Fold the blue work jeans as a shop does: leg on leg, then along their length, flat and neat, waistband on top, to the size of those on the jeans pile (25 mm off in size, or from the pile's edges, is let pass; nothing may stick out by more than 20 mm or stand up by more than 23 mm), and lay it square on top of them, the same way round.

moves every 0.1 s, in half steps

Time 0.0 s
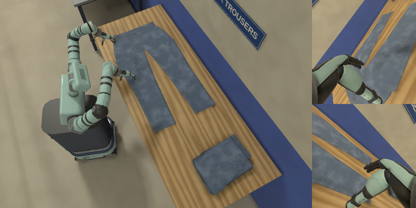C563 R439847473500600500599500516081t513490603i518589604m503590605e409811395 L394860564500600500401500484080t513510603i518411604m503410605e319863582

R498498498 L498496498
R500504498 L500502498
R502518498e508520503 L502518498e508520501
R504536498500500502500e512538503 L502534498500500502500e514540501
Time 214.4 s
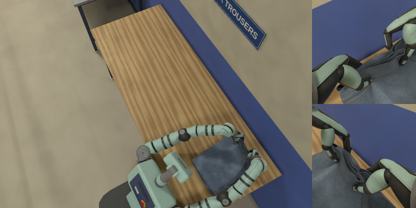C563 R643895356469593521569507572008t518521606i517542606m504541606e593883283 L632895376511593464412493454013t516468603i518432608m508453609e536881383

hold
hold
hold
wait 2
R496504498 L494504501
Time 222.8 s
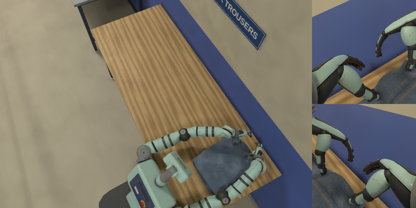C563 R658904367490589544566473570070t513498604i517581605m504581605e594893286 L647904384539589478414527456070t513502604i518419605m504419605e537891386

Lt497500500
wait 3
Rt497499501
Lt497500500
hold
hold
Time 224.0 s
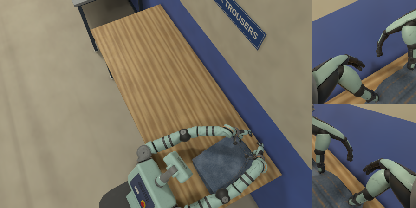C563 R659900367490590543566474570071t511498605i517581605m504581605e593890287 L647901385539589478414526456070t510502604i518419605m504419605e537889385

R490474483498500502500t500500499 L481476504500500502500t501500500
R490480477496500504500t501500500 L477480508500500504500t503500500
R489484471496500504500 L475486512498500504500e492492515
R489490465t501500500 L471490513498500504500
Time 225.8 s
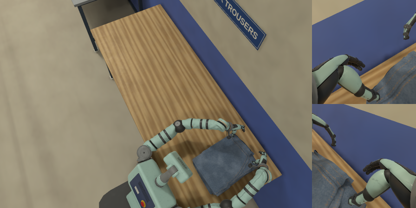C563 R658897350486591539568480571070t512498604i517581605m504581605e598891271 L635899392534591476413520455070t512502604i518419605m504419605e529888401

L498496500
hold
L498498498
hold
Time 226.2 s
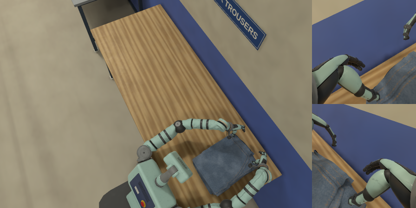C563 R658897350486591539568480571070t512498604i517581605m504581605e598891271 L635899392534591476413520455070t512502604i518419605m504419605e529888400

hold
hold
R492494497498500502500 L496502500
R490492495 L496508502
R489490493 L496512502
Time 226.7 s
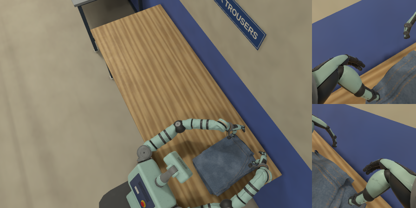C563 R658897350485591538568481571070t512498604i517581605m504581605e598890272 L635900393534591476413520455070t512502604i518419605m504419605e529888400

R489490491 L498512500
R487488491500500502500 L500512500
R487488491498500502500 L502510502
R485488490 L504506504
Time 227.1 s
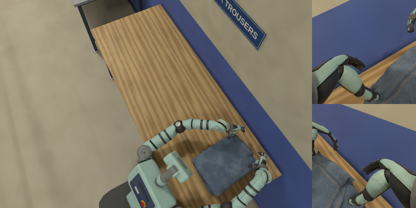C563 R656895348485591538568482571070t512498604i517581605m504581605e598890269 L636903393534591476413520455070t512502604i518419605m504419605e529890401

R485486490498500502500 L503504506500500498500
R487486491 L507502507500500496500
R485486490498500502500 L509500509503500494500
R485486490 L509502509
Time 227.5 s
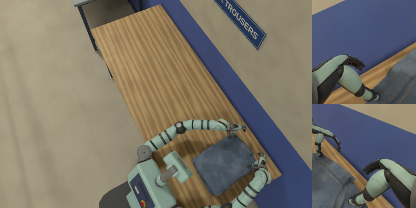C563 R654892346484592536568484571070t512498604i517581605m504581605e598889267 L639904395536591477413522455070t512502604i518419605m504419605e531891399

R485486490498500502500 L509502509502500496500
R485488488 L507502507502500496500
R487488491498500502500 L503502506500500496500
R487488491 L500502504
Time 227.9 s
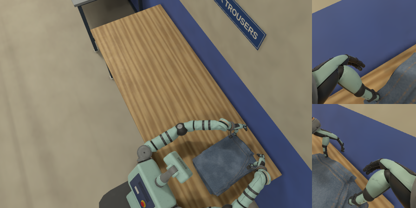C563 R651890344483592535569486571070t512498604i517581605m504581605e598888265 L641905397538590478414525456070t513502604i518419605m504419605e532892397

R487486493498498502500 L498502502
R489488493 L498502500
R489490493500500502500 L496502500
R491490493 L494502497
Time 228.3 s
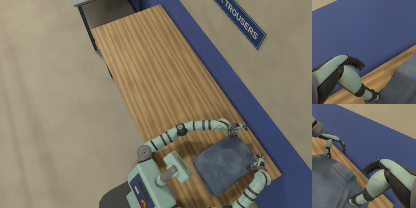C563 R650888342481592534568487572070t512498604i517581605m504581605e598887263 L642906397538590477414525455070t513502604i518419605m504419605e533892396

R490490495 L494502497
R492492497498500500500
hold
hold
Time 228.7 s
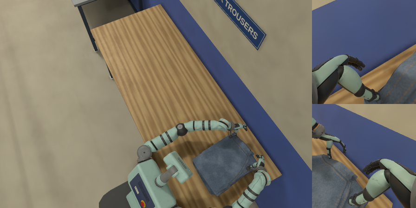C563 R649887342481592533569488572070t512498604i517581605m504581605e598886263 L642907397538590478414525455070t513502604i518419605m504419605e533893396

hold
R496498500
L496496500
R490496497 L494484497
R484494494500500502500 L492472497500500500500
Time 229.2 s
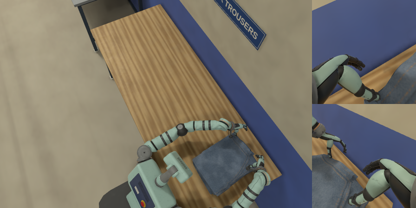C563 R648887342481592533568488572070t512498604i517581605m504581605e598886262 L642906397538590477414525456070t513502604i518419605m504419605e533892396

R483492492 L488462495500500502500
R481490490498500502500 L487460493500500502500
R479490490 L483462490498500504500
R477492492498500502500 L479464486497500506500
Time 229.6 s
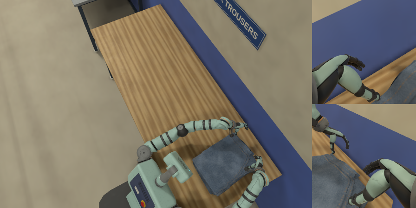C563 R645886340480592532569490572070t512498604i517581605m504581605e598886259 L640898396536590477413522455070t513502604i518419605m504419605e533887393

R475492489 L474466481497500506500
R475490489498500502500 L468464477497500506500
R475490489 L463466472495500506500
R473490489498498504500 L459468468495500506500e486484515
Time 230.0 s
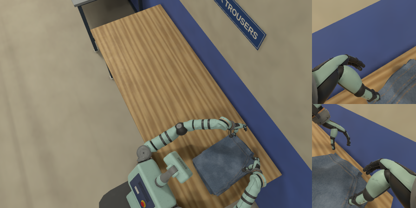C563 R640885337479593531569491572070t512498604i517581605m504581605e598886255 L635891391532591474413517455070t513502604i518419605m504419605e531884395

R473490487 L457470468497500508500e483482512
R473488487498500502500 L457474468497500508500
R473490487498500502500 L457478468495500508500
R473490489498500504500 L457478468495500508500
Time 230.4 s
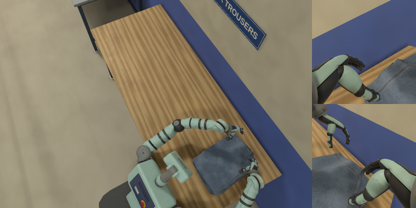C563 R634883334477593530569494572070t512498604i517581605m504581605e597885251 L626886383527592472412512454070t513502604i518419605m504419605e527880400

R473490489498500504500 L457480470495500506500
R473490487498500502500 L459482468497502506500
R473490489498500502500 L459482468497502508500
R475490489498500502500 L459484470497500508500
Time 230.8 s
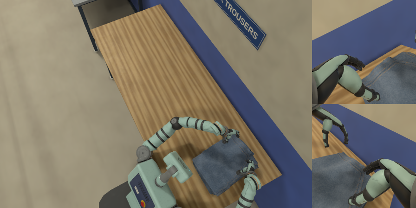C563 R629882332476593528569496572070t512498604i517581605m504581605e597883247 L617882376523593470411507454070t513502604i518419605m504419605e523877402

R477490490498498502500 L459486472497500506500
R479490490498498504500 L461490472495500506500
R479492492498500504500 L464490474
R481492492 L466492477498502504500
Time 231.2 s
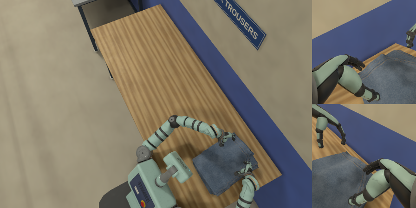C563 R624881330474593527569499572070t512498604i517581605m504581605e596882245 L609880370520593468412503453070t513502604i518419605m504419605e520874404

R483492492498500500500 L468494477497502506500
R484492494 L474494481
L485496490
R496496500500500502500
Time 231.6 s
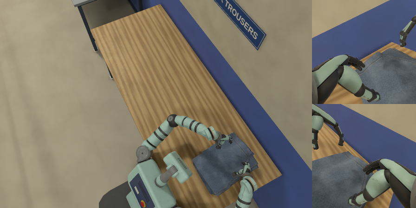C563 R622880328474593526569499572070t512498604i517581605m504581605e595882243 L604880366518593467411501454070t513502604i518419605m504419605e518873405

hold
hold
L496496500
hold
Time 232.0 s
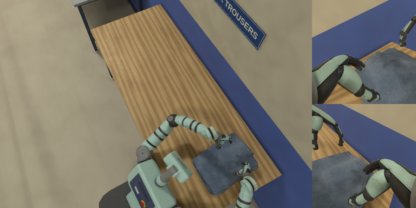C563 R622880328473593526569500572070t512498604i517581605m504581605e595882243 L604880366517593467411500454070t513502604i518419605m504419605e518873405

R492496497 L490496497
R483498492 L483498490
R475498487498500500500 L475500485500500502500
R469498485 L468498483
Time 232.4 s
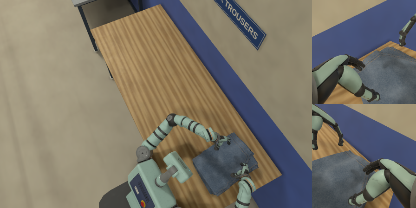C563 R618880326473593525569501572070t512498604i517581605m504581605e595882241 L600880363517593467411500454070t513502604i518419605m504419605e517872406

R466498482 L464498480
R462500480 L462500478498500502500
R460500478498500502500 L460500478
R460500478498500504500 L458500476
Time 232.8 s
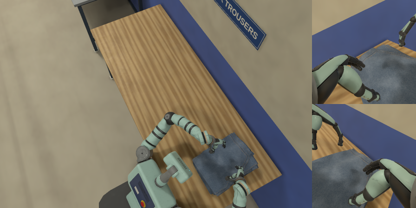C563 R610881322473593524569501572070t512498604i517581605m504581605e593881234 L592881358516593467411499454070t513502604i518419605m504419605e513870408

R458500478 L454500475500500502500
R456500478 L454500473498500504500
R456500476498498502500 L454500473
R458500476 L456500476
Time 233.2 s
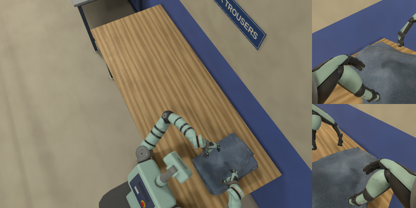C563 R601882316472593524569503572070t512498604i517581605m504581605e590881228 L582882352515593466411498454070t513502604i518419605m504419605e509867410

R460500478498500502500 L458502476
R460500480 L458500476500500504500
R462498480498500502500 L460500478
R466498481 L464500480
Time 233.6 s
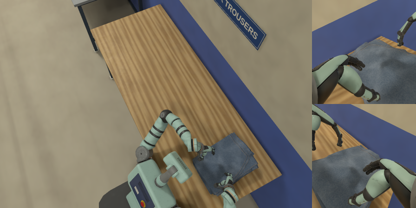C563 R593882311471593523569504572070t512498604i517581605m504581605e587880222 L574883347514593466412496454070t513502604i518419605m504419605e506864410

R469498485498498502500 L468498483
R473498487 L473498485498502502500
R481500490 L481498490
hold
